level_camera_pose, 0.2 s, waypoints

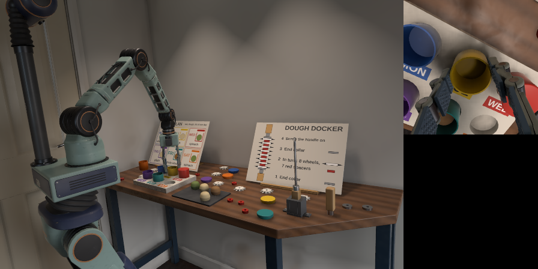R -190 409 1437, 0 100 0, 100 0 3, 53. Base. Camera 472, -1 17 99, 100 8 0
R452602609500600500600500503053 B500500500

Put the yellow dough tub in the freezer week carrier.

R452604609500600501600500503067
